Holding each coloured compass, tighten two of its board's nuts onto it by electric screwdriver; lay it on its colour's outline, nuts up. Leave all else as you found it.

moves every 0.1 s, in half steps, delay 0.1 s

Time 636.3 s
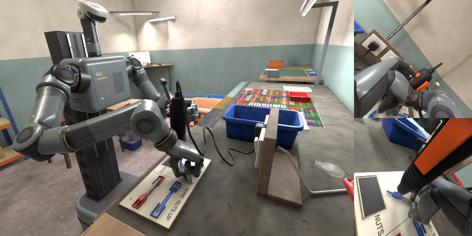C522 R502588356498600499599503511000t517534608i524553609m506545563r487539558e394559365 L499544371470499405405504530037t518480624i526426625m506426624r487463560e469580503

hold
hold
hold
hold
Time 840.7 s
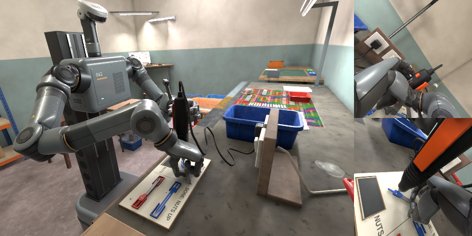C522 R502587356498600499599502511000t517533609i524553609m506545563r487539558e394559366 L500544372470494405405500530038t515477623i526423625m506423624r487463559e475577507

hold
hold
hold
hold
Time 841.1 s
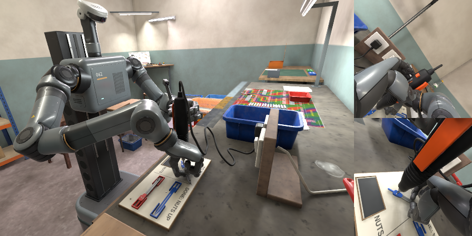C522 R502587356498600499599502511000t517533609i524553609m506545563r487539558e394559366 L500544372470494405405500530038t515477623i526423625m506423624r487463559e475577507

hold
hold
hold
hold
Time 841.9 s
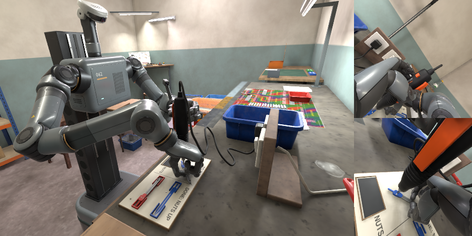C522 R502587356498600499599502511000t517533609i524553609m506545563r487539558e394559366 L500544372470494405405500530038t515477623i526423625m506423624r487463559e475577507

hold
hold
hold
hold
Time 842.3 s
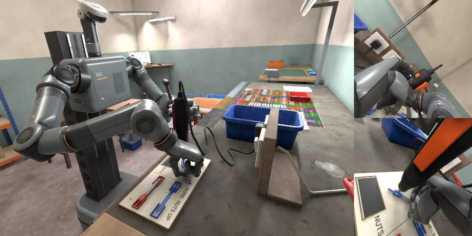C522 R502587356498600499599502511000t517533609i524553609m506545563r487539558e394559366 L500544372470494405405500530038t515477623i526423625m506423624r487463559e475577507

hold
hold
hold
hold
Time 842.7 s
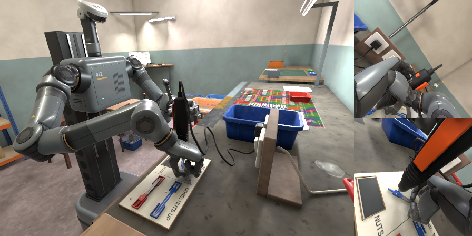C522 R502587356498600499599502511000t517533609i524553609m506545563r487539558e394559366 L500544372470494405405500530038t515477623i526423625m506423624r487463559e475577507

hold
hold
L498496502t503483497i500502500m500502500r500497507
L498494502t502490499i500504500m500504500r500497506
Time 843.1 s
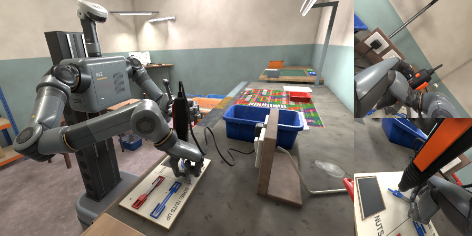C522 R502587356498600499599502511000t517534609i524553609m506545563r487539558e394559366 L500544372470494405405500530040t515478624i526422625m506422625r487462561e475577507

L500490502t502483497i499508499m500509498r500497502
L500488502t503479495i499512498m500512497r500500497
L498488502r500500497
L498488500r500500497
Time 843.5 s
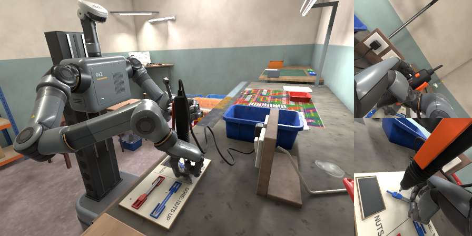C522 R502588356498600499599503511000t517534608i524553609m506545563r487539558e394559366 L500543373470494405405500530040t515478624i526422625m506421625r487460562e476576507

L500488500r500500497
hold
Lr500499498
L498496502
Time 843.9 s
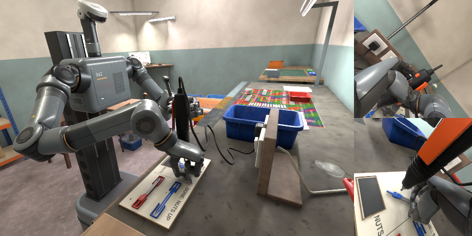C522 R502588356498600499599503511000t517534608i524553609m506545563r487539558e394559365 L500541372470494405405500530040t515478624i526422625m506421625r487460559e477575507

hold
Lr500499498
hold
hold
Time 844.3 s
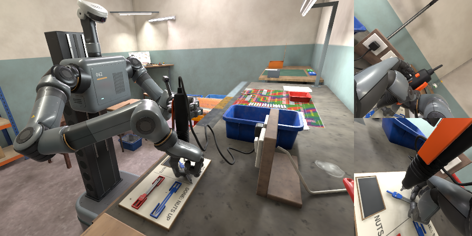C522 R502588356498600499599503511000t517534608i524553609m506545563r487539558e394559365 L500541373470494405405500530040t515478624i526422625m506421625r487458557e477575507

hold
hold
hold
hold
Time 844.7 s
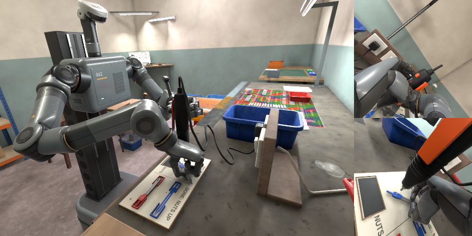C522 R502588356498600499599503511000t517534608i524553609m506545563r487539558e394559365 L500541373470494405405500530040t515478624i526422625m506421625r487458556e477575507

hold
hold
hold
hold
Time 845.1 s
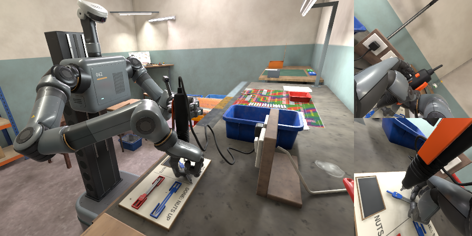C522 R502588356498600499599503511000t517534608i524553609m506545563r487539558e394559365 L500541373470494405405500530040t515478624i526422625m506421625r487458556e477575507

hold
hold
hold
hold
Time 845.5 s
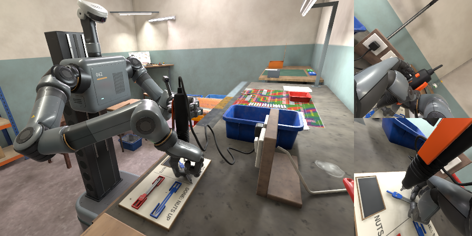C522 R502588356498600499599503511000t517534608i524553609m506545563r487539558e394559365 L500541373470494405405500530040t515478624i526422625m506421625r487458556e477575507

hold
hold
hold
Lt505478495r500499500
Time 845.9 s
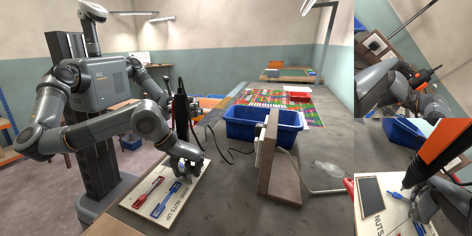C522 R502588356498600499599503511000t517534608i524553609m506545563r487539558e394559365 L500541373470494405405500530040t515478624i526422625m506421625r487458556e477575507

hold
hold
hold
hold
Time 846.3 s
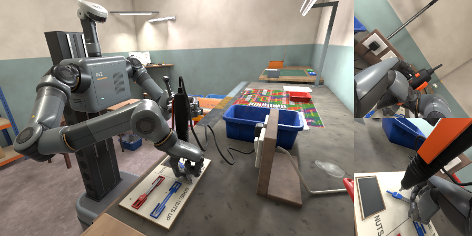C522 R502588356498600499599503511000t517534608i524553609m506545563r487539558e394559365 L500541373470494405405500530040t516478624i526422625m506422625r486457556e477575507

hold
hold
hold
hold
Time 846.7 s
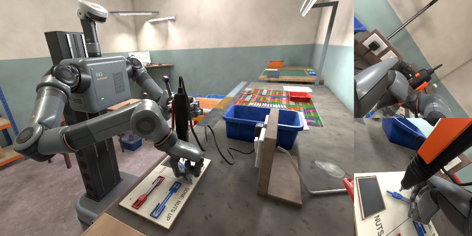C522 R502588356498600499599503511000t517534608i524553609m506545563r487539558e394559366 L500541373470494405405500530040t516478624i526422625m506422625r486457556e477575507

hold
hold
hold
hold
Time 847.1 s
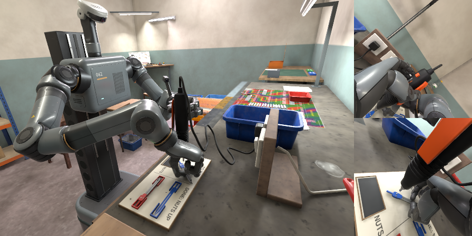C522 R502588356498600499599503511000t517534608i524553609m506545563r487539558e394559365 L500541373470494405405500530040t516478624i526422625m506422625r486457556e477575507

hold
hold
hold
hold
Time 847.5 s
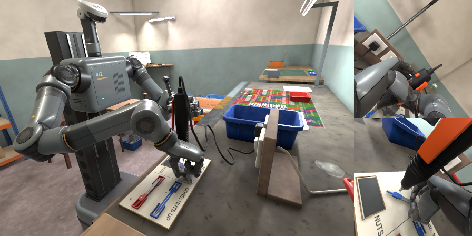C522 R502588356498600499599503511000t517534608i524553609m506545563r487539558e394559365 L500541373470494405405500530040t516478624i526422625m506422625r486457556e477575507

hold
hold
Lt503478495
hold
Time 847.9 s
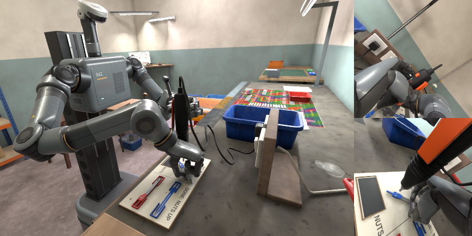C522 R502588356498600499599503511000t517534608i524553609m506545563r487539558e394559365 L500541373470494405405500530040t516478624i526422625m506422625r486457556e477575507

hold
hold
hold
hold
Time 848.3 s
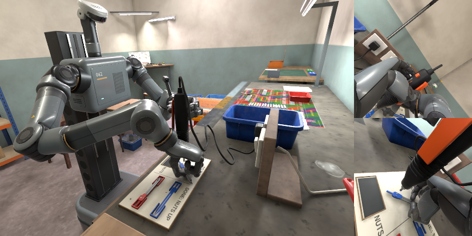C522 R502588356498600499599503511000t517534608i524553609m506545563r487539558e394559365 L500541373470494405405500530040t515479624i526422625m506422625r486457556e477575507

hold
hold
hold
hold
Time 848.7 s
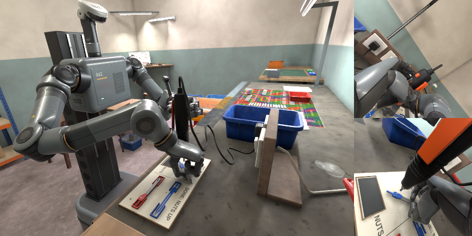C522 R502588356498600499599503511000t517534608i524553609m506545563r487539558e394559365 L500541373470494405405500530040t515479624i526422625m506422625r486457556e477575507

hold
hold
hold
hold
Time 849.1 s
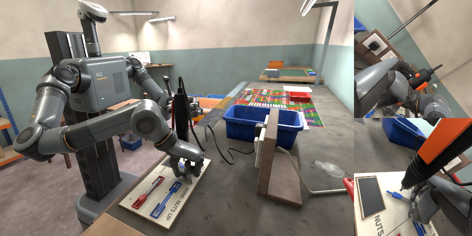C522 R502588356498600499599503511000t517534608i524553609m506545563r487539558e394559365 L500541373470494405405500530040t515479624i526422625m506422625r486457556e477575507

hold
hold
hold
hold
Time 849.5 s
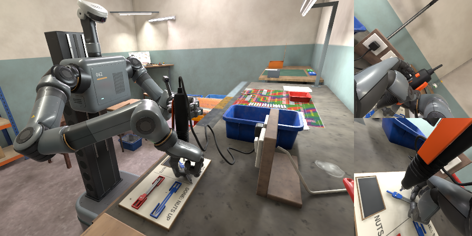C522 R502588356498600499599503511000t517534608i524553609m506545563r487539558e394559365 L500541373470494405405500530040t515479624i526422625m506422625r486457556e477575507

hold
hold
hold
L498486500
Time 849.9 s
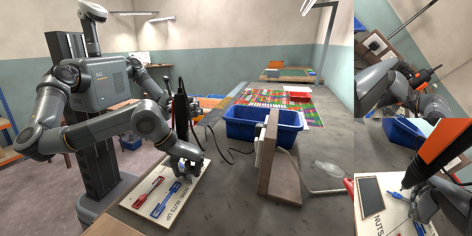C522 R502588356498600499599503511000t517534608i524553609m506545563r487539558e394559365 L500541373470494405405500530040t515479624i526422625m506422625r486457556e477575507

L498474500t503475493i499511498m500512497
L498468502t504475493i499512498
L500472502
L500482502
